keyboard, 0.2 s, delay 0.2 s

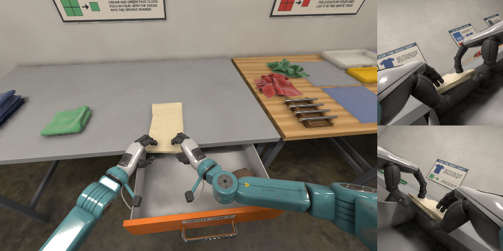R -43 480 346, -52 67 53, -24 -71 66, 36, tips 15 21 125, 21 72 125, 4 72 125. L -129 479 338, 40 67 62, -10 71 -70, 36, tips 15 -22 124, 21 -72 125, 4 -73 125. Base. Head -6 46. Camera 1306, 0 72 70, 100 0 0

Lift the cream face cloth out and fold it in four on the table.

R> w1 x1 L> w1
